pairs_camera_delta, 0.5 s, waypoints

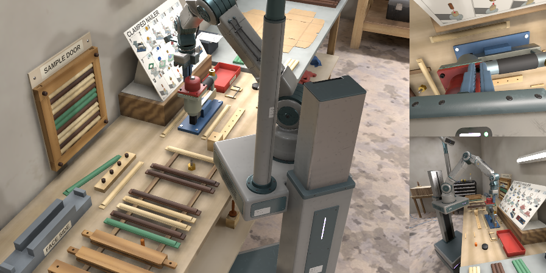R -66 -221 1968, 1 81 59, 50 -51 69, 7. Base. Camera 1179, -1 -81 -59

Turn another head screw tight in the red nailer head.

position x=+4 y=-1 z=+2 rotation rx=+0.2 ry=+50.3 rz=+37.1 grip=-7 | base forward=+0 left=+0 turn_left=+0.0
